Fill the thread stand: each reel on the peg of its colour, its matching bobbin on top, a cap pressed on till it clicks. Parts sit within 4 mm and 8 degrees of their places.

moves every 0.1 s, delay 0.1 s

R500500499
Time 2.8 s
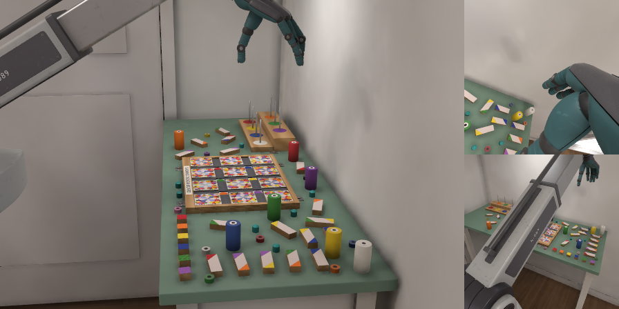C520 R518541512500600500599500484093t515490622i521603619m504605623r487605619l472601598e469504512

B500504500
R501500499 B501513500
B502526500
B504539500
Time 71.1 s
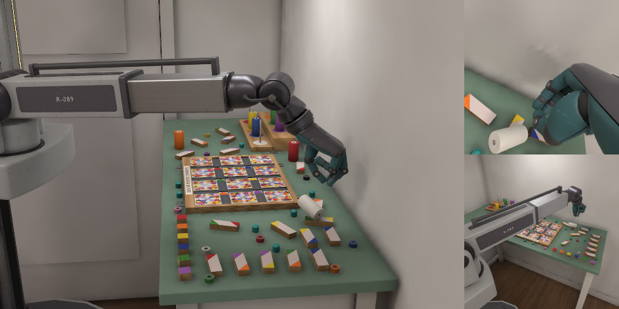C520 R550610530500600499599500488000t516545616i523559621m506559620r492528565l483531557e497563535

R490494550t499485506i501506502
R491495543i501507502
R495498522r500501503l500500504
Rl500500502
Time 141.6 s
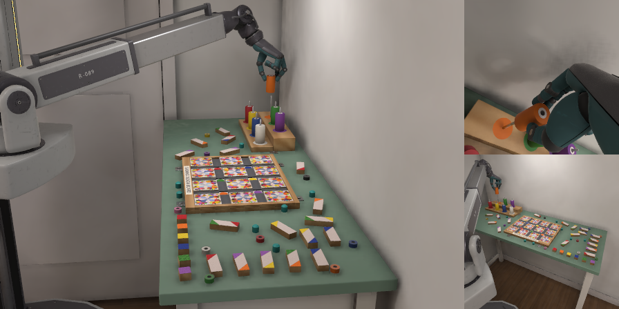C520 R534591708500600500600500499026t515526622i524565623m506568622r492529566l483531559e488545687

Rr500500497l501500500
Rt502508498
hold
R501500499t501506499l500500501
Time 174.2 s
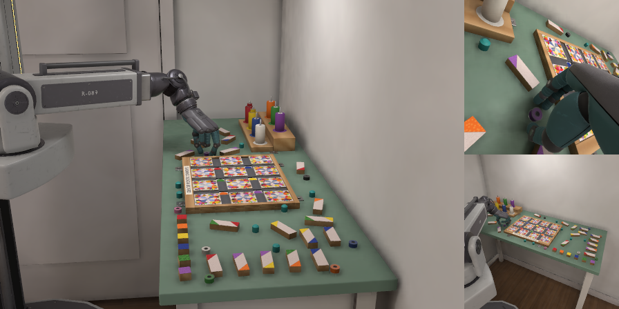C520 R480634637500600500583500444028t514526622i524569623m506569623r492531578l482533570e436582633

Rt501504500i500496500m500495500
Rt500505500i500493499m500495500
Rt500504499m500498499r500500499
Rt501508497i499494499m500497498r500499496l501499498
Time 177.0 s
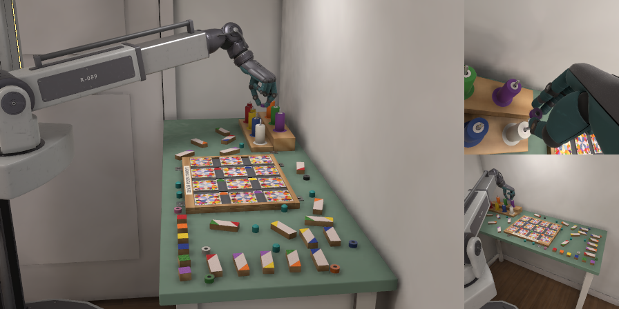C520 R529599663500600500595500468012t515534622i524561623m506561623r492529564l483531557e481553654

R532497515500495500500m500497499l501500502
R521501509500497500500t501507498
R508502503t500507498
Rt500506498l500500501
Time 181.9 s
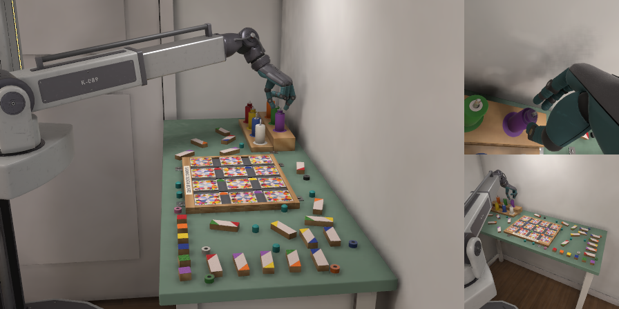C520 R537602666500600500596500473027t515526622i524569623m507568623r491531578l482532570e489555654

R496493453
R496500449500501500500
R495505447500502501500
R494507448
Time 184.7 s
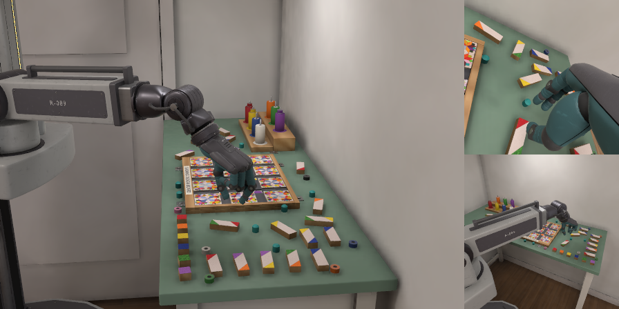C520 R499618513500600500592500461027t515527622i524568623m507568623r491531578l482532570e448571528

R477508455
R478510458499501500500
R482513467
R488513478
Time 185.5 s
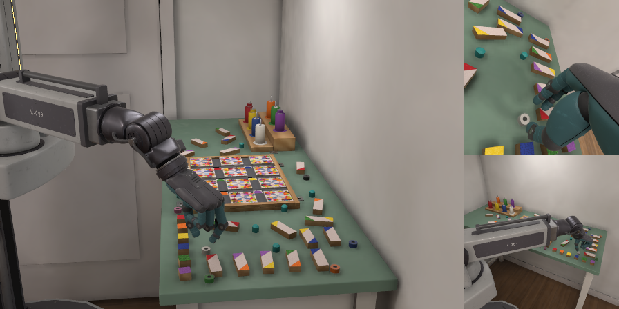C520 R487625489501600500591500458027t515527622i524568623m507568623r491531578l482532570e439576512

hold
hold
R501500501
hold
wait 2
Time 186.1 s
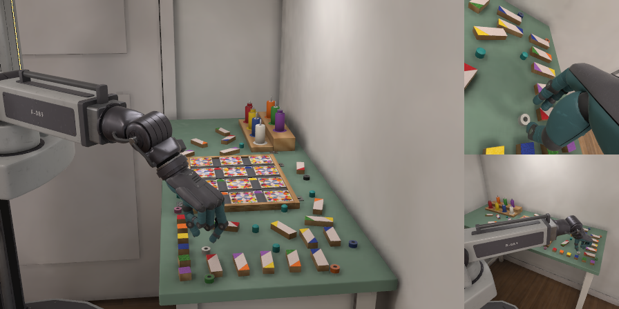C520 R487625490500600500591500458027t515527622i524568623m507568623r491531578l482532570e439576512

R501511502t500501500i500499500
R501520504
R501519503
R500515501
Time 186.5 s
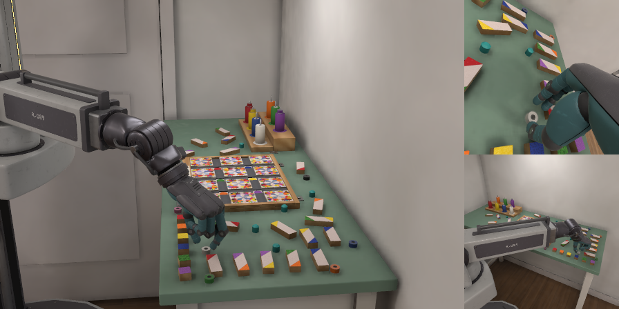C520 R487631491500600500591500458026t515527622i524568623m507568623r491531578l482532570e439579513

R500508500
hold
R501500499500500501500
hold
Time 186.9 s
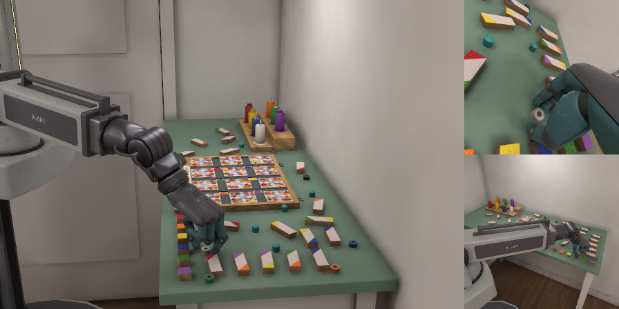C520 R487634491500600500591500458025t515527622i524567623m507568623r491531578l482532570e439582513

hold
Rt500502500i500495500m500498500
Rt500506500i500494499m500495500
Rm500495500
Rt500502500i500498500m500499500
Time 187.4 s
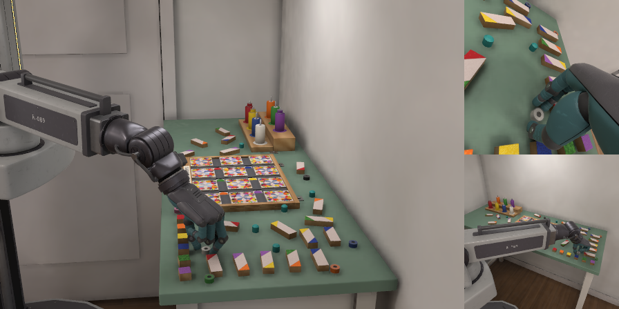C520 R487634491500600500591500458021t515529622i524564623m506566623r491531578l482532570e440582513

Rt500505498i500497500m500497499r500500498l501500499
Rt501510496i499495499m500495498r500499496l501499496
Ri499494499l502499496
Rt501509497m499494498r500499496l502499496
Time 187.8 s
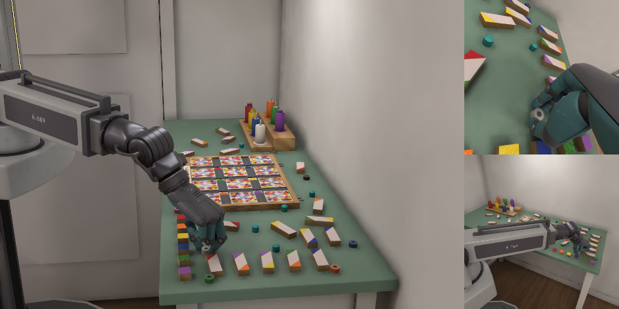C520 R487634491500600500591500458013t515534621i524560622m507564623r491531576l482531568e440582513

Ri499495499r500499496l502500496
Rr500499496l501500496
Rt500507498m500496498r500499496l501499496
R501499500t500505498i500498499m500497499r500499496l500499496
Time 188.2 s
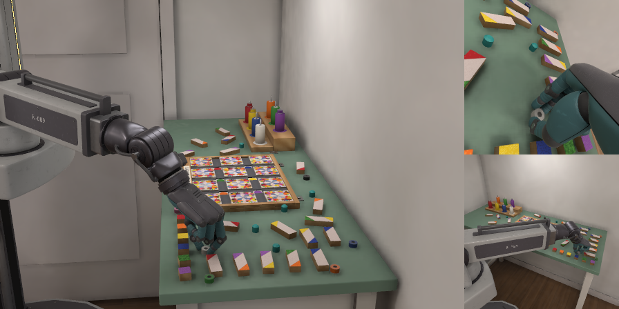C520 R487634491500600500591500458012t515534621i523559622m506563623r491530572l484531562e440582513

R501493501t500504499m500498499r500499496l500500498
R502485504t500504499i500499500r500499496
R508482515t500503499r500500497l500501501
R515483528500499500500m500499500r500501498l500501503
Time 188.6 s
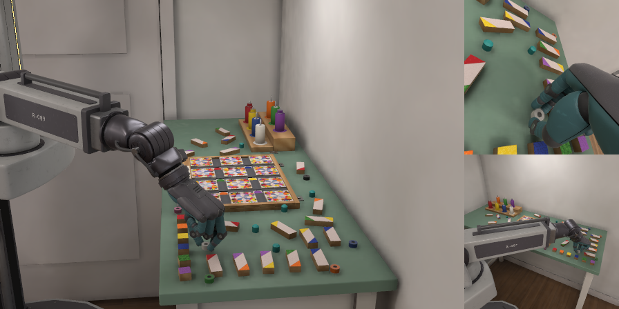C520 R488629492500600500591500458013t515533622i524559622m506563622r491529569l483530559e441578516

R520486538t500503499r500501500
R522489544500499500500l500500504
R521492545500498500500t500504499m500497499
R520492546
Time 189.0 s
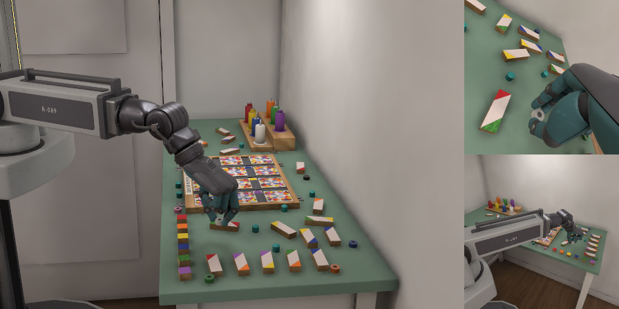C520 R495624507499600500591500459014t515533622i524560622m506564623r492530570l483531561e446574527

R519493546501498500500r500500499
R519494546
R518494546r500500499
R517493547500499499500r499500500l501501502
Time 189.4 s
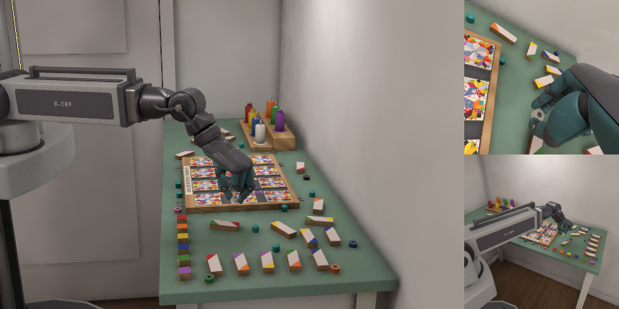C520 R503621528499600500592501462013t515533622i524560622m506563623r492530570l483531562e452572542

R516493547500498499500
R515494547501498500500
R514494548501498500500
R513494548r500500499
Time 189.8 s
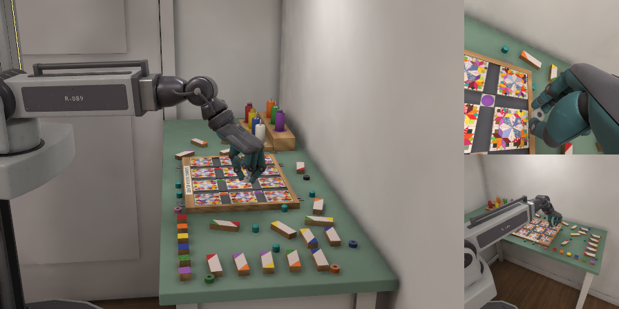C520 R511617553500600499593500464013t515533622i524560622m506563623r491530572l483531563e459569563

R512494547501499500500t501503500
R512493548501498500500
R511493548
R510493549501499500500t500503499m500499500r501500500l500500502
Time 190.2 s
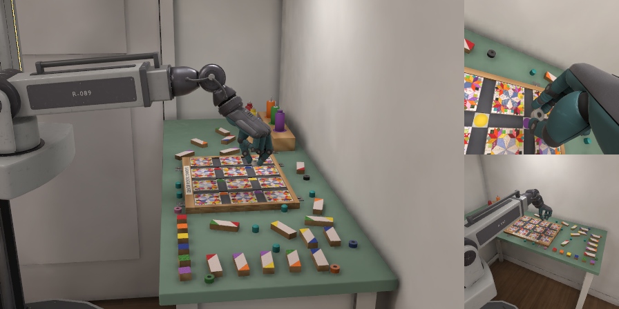C520 R515615572500600499594500465014t515533622i524560622m506563623r491530572l483531563e463567576

R509494548500498500500t500502499r500500501l500500503
R508494548
R507493549501499500500i500499500r500500501l500501503
R506493549501498500500t500501500i500501500r500500501
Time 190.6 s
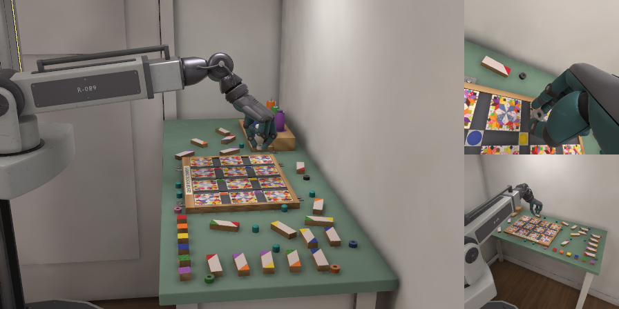C520 R519611597500600499594500467014t515532622i524560622m506563623r492530573l482531565e468564598

R506493549r500500501l501501503
R505493548501499500500r500501501
R504493548501498500500i500499500m500499500
R504493548r500500501
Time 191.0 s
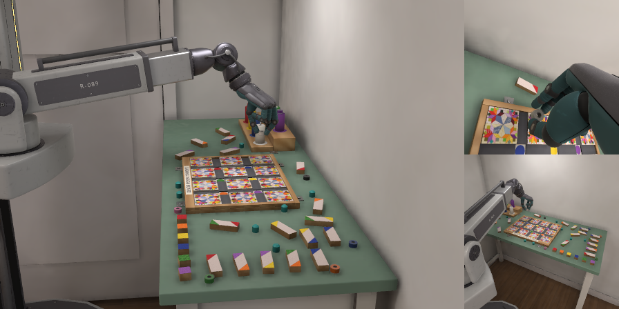C520 R521609616500600499595500469015t515532622i524560622m506563623r492530575l482532567e471562612

R503493549l500500501
R502493549501498500500
R501494548
R500496545500498500500
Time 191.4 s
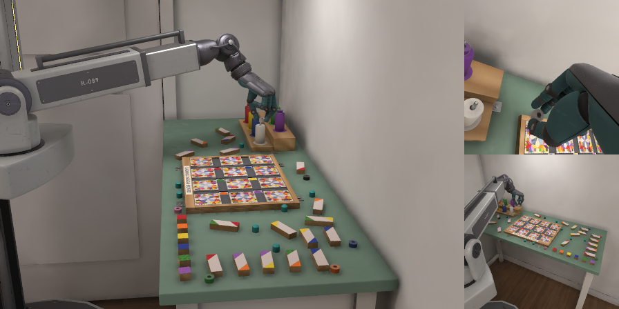C520 R522605641500600500596500471015t515532622i524560622m506563623r492531576l482532568e473558635

R500500536
R501505525l500501501
R501505512
hold
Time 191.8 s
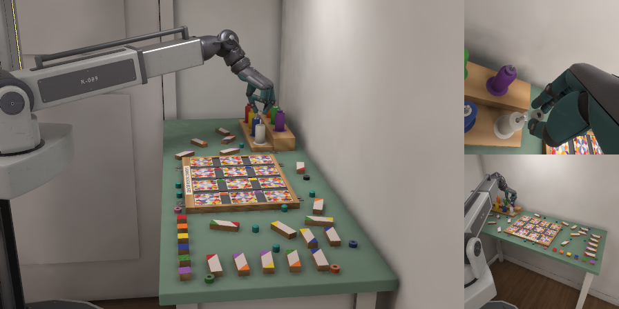C520 R522606656500600499596500473015t515532622i524560622m506563623r492531577l482532569e474559646

R500499499
hold
R500500499
hold
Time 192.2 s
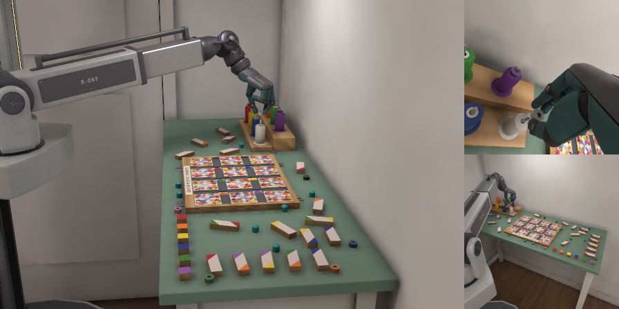C520 R522606656500600500596500473015t515532622i524560622m506563623r492531577l482532569e474559646

hold
R501500498
hold
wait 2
R500503500
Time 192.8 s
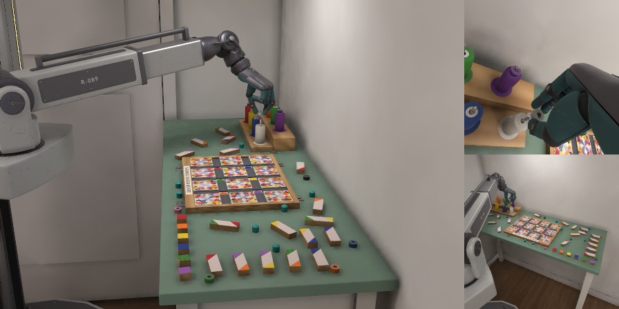C520 R522606656500600500596500473015t515532622i524560622m506563623r492531577l482532569e474559646

R501506500
R501507500
R501508500
R501508500
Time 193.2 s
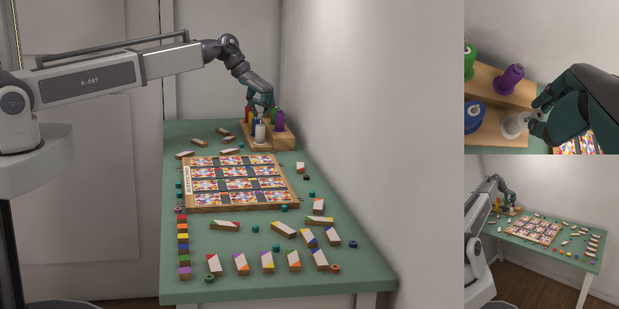C520 R522609657500600500596500473015t515532622i524560622m506563623r492531577l482532569e474562646

R501508499
R500509499
R500509499
R501507499
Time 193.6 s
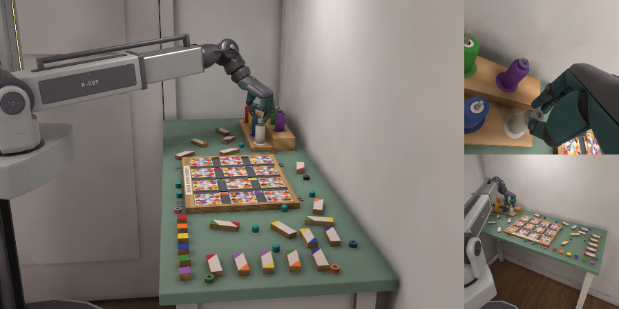C520 R522613657500600499596500473015t515532622i524560622m506563623r492531577l482532569e474564646

R501505499
hold
hold
hold
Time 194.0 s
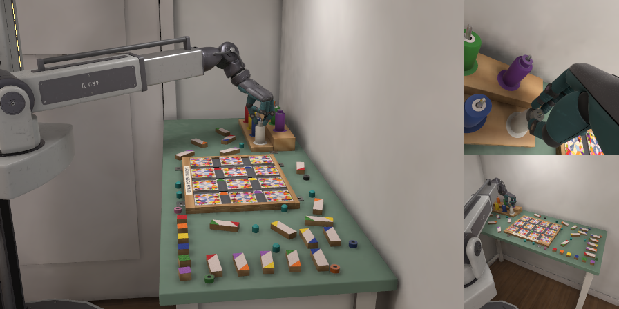C520 R522614657500600500596500473015t515532622i524560622m506563623r492531577l482532569e474566646

Rt500501500m500500499
Rt500501500m500499500
Rt500499500i500501500m500501500
hold
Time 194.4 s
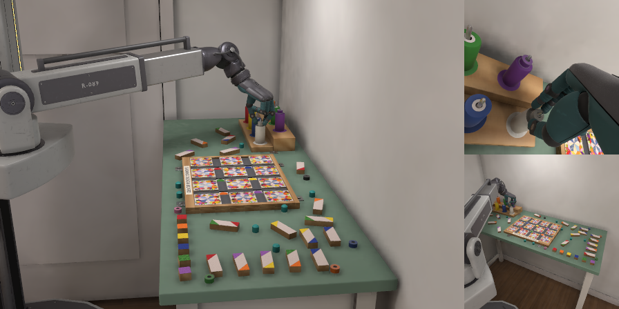C520 R522614657500600500596500473015t515532623i524560622m506563623r492531577l482532569e474566646

Rt500498500i500502500m500502500
Rt500498500i500502500m500502500
Rt500495500i500507501m500505500r500500501
Ri500508500l500500501
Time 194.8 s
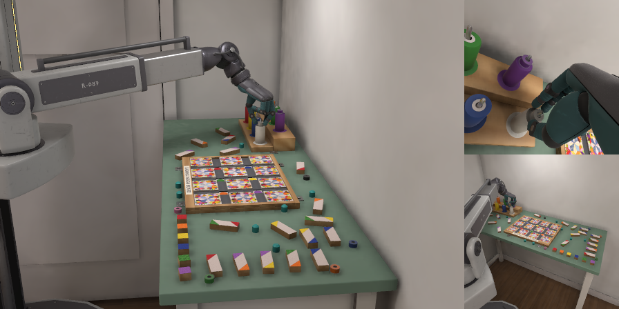C520 R522614657500600500596500473020t515529623i524563623m506566623r492531577l482532569e474566646

Ri500506500r500501501
Rl500500501
hold
hold
Rl501500501
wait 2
R500490496i500501500
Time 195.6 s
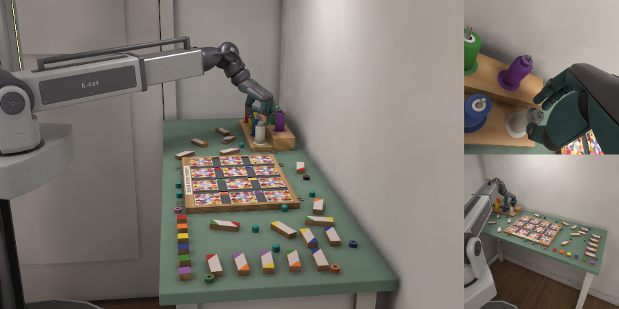C520 R522614657500600500596500473028t515526623i524569623m506569623r492532578l482532570e474566646

R500481491
R498484475501502500500
R497491458501503501500
R496497448500504501500
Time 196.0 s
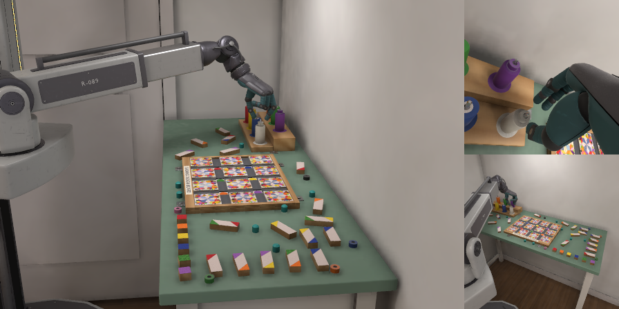C520 R521609652500600500596500472028t515526623i524570623m506569623r492532578l482532570e473562642

R496501446499505500500
R495503446500505500500
R495504446500504500500
R495504447499504500500
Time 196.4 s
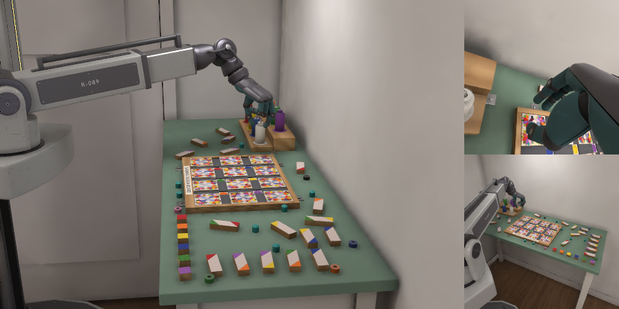C520 R519609628500600501594500465029t515526623i524570623m506569623r492532578l482532570e470562623

R495504446499504500500
R495504446500504500500
R494504447500504500500
R494504447499504500500
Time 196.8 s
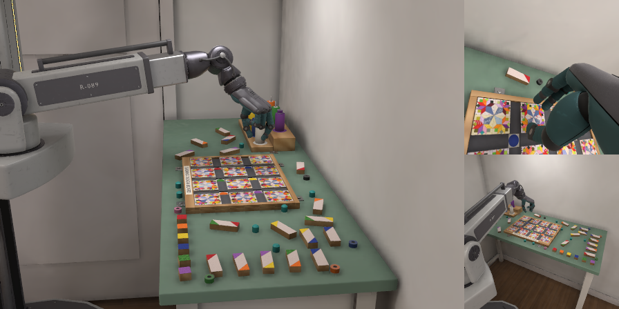C520 R517611605500600501592500460029t515526623i524570623m506569623r492532578l482532570e467564604

R493504446499505500500
R493504446500505500500
R493505446500504500500
R492505447499504501500
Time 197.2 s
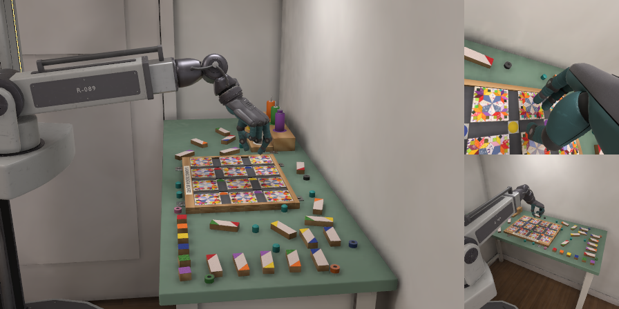C520 R514612581500600501589500454029t515526623i524570623m506569623r492532578l482532570e463565586

R492504448499504501500
R492504447499504500500
R492504446499504500500
R491504447499504500500
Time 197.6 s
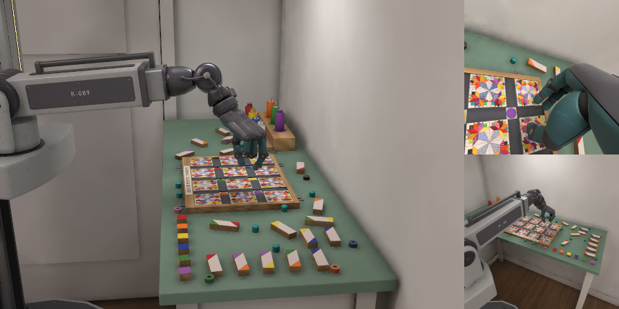C520 R510615555500600501585500448029t515526623i524570623m506569623r492532578l482532570e459567564

R491504448500504500500
R490504448500504500500
R490504447499505500500
R490504447499505500500
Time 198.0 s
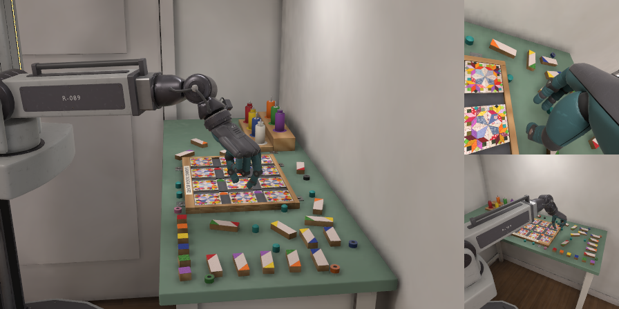C520 R506616534500600501583501444029t515526623i524570623m506569623r492532578l482532570e457568551

R490505448499504500500
R489505448499504500500
R488504449500504500500
R488504448500504500500
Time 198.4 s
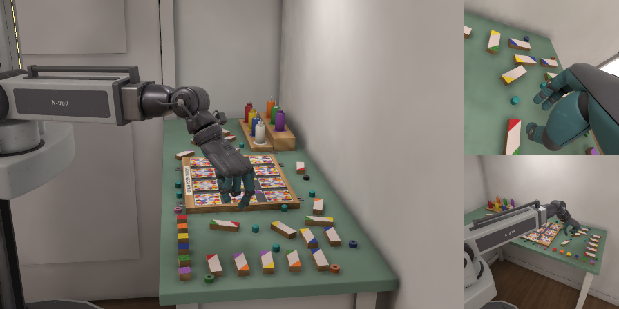C520 R500618508500600501578500438029t515526623i524570623m506569623r492532578l482532570e453570529

R488505448499504500500
R488505448499505501500
R488505449499505501500
R488506449499504500500
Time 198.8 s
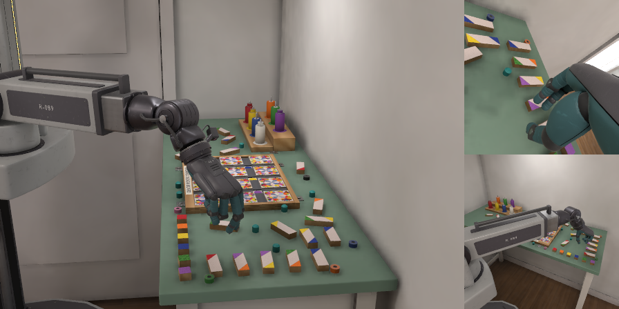C520 R496620488500600501575501434029t515526623i524570623m506569623r492532578l482532570e451571516

R488508452499504500500
R490511462499503500500
R494512474500502500500
R498507487
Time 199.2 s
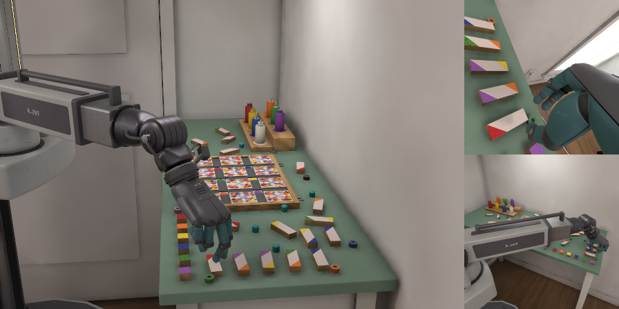C520 R490624467500600500571500430029t515526623i524570623m506569623r492532578l482532570e448574499

R500502496499501500500
hold
hold
hold
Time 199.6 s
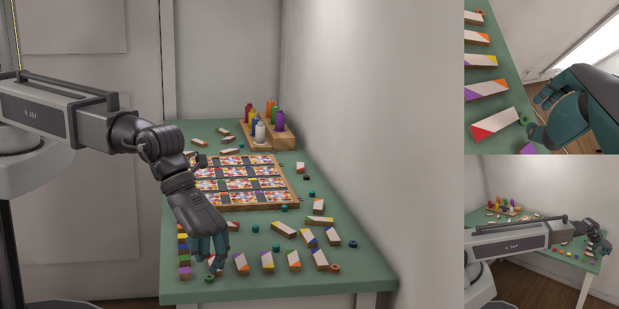C520 R490625464500600500570500429029t515526623i524570623m506569623r492532578l482532570e448576497

hold
R501500502
hold
hold
hold
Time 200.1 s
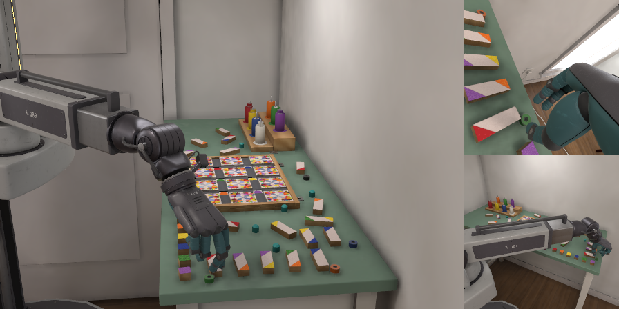C520 R490625464500600500570500429029t515526623i524570623m506569623r492532578l482532570e448576497

R501493500500498500500
R501487500500496500500
R500491500501493501500
R500499500501491500500
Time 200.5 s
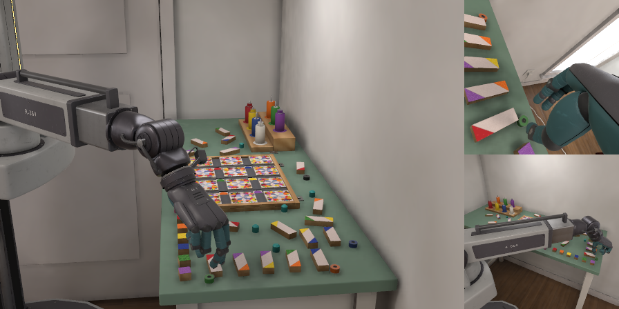C520 R490622464500600500573500432029t515526623i524570623m506569623r492532578l482532570e447573496

R501508501500492500500
R501512501500494500500
R501508500
R500503499500499500500
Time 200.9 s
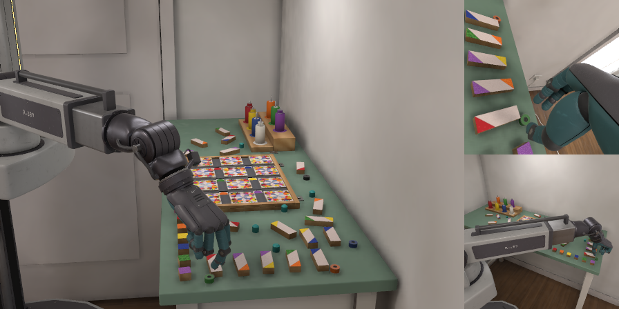C520 R490625465500600500580500440029t515526623i524570623m506569623r492532578l482532570e446575494

R500501500
hold
R501502500
R502511501
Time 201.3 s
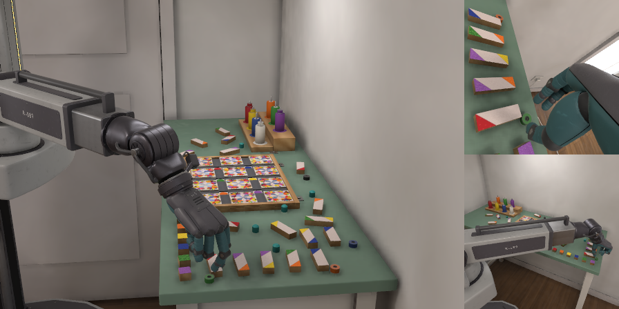C520 R490626464500600500580500440029t515526623i524570623m506569623r492532578l482532570e446576494

R502519501
R501518501
R501514501
R501508500
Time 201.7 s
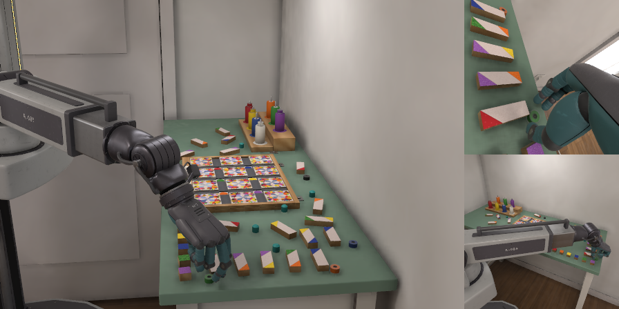C520 R490632465500600500580500440029t515526623i524570623m506569623r492532578l482532570e446581494

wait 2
Rt500499499
Rt500503499i500499500m500497499
Rt500506499i500496500m500494499
Rt500505500m500494500
Rt500504500i500496500
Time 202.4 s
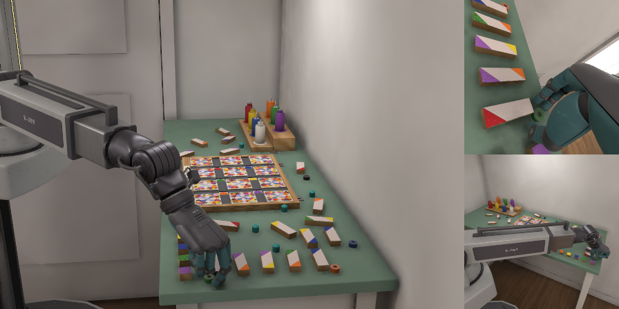C520 R490634465500600500580500440022t515529622i524568623m506565623r492532578l482532570e446583495

Rt500503500i500495500m500497500
Rt500501500i500497500m500499500
Rt500504499m500497499r500499499l500500499
Rt501508497i499498499m500495498r500499496l501499497
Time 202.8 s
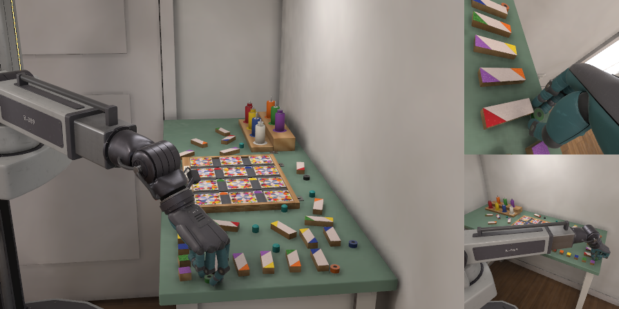C520 R490634465500600500580500440017t515532622i524563623m506563623r492532578l482532570e446583495

Rl502499496
Rt500506498m500494498r500499496l502499496
Ri500498500r500499496l502499496
Rr500499496l501499496
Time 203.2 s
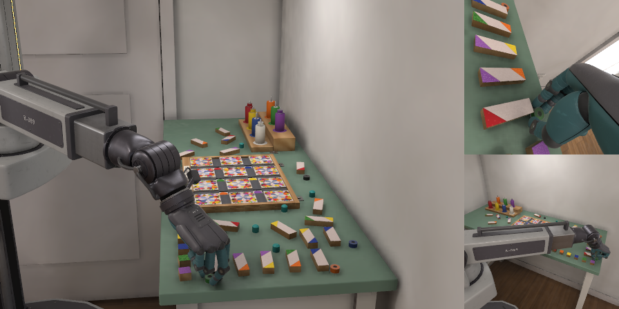C520 R490634465500600500580500440014t516534621i523562622m506563623r492531575l483531567e446583495

Rt499505499r500499496
R500499500r500499496l501500497
R501491500r500499496
R502483503
